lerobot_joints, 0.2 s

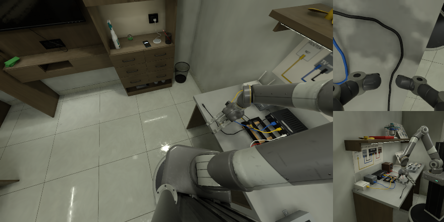R joints 81 25 63 133 -46 48 -135, 397 -157 63, -2 1 -100, -62 78 2, 22, tips 0 -24 158, 30 125 157, 0 22 160, -30 125 157. Torso joints 668. Base. Camera 6 169 742, 51 9 -86, 18 -98 0
{"j1.pos": 81.4, "j2.pos": 24.9, "j3.pos": 62.5, "j4.pos": 132.9, "j5.pos": -46.3, "j6.pos": 48.3, "j7.pos": -135.3, "grip.pos": 15, "thumb_x.pos": 0.0, "thumb_y.pos": -24.1, "thumb_z.pos": 157.7, "index_x.pos": 30.3, "index_y.pos": 124.6, "index_z.pos": 157.0, "middle_x.pos": 0.0, "middle_y.pos": 21.6, "middle_z.pos": 160.1, "ring_x.pos": -30.3, "ring_y.pos": 124.8, "ring_z.pos": 156.8, "t1.pos": 668.2, "forward.pos": 0.0, "left.pos": 0.0, "turn_left.pos": 0.0}

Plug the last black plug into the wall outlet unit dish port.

{"j1.pos": 72.6, "j2.pos": 27.2, "j3.pos": 61.1, "j4.pos": 129.7, "j5.pos": -48.1, "j6.pos": 49.8, "j7.pos": -130.8, "grip.pos": 14, "thumb_x.pos": 0.0, "thumb_y.pos": -24.5, "thumb_z.pos": 157.7, "index_x.pos": 30.3, "index_y.pos": 124.6, "index_z.pos": 157.3, "middle_x.pos": 0.0, "middle_y.pos": 21.9, "middle_z.pos": 159.9, "ring_x.pos": -30.3, "ring_y.pos": 124.7, "ring_z.pos": 156.9, "t1.pos": 668.2, "forward.pos": 0.0, "left.pos": 0.0, "turn_left.pos": 0.0}
